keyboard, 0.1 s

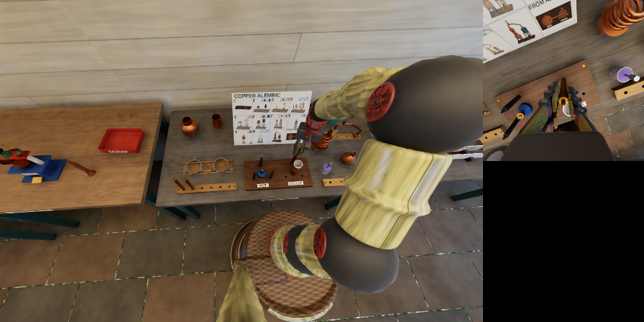R 283 718 438, 0 100 0, 96 0 -28, 14. Base. Camera 872, 0 88 47, 100 0 0

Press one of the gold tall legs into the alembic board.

> f2 x14
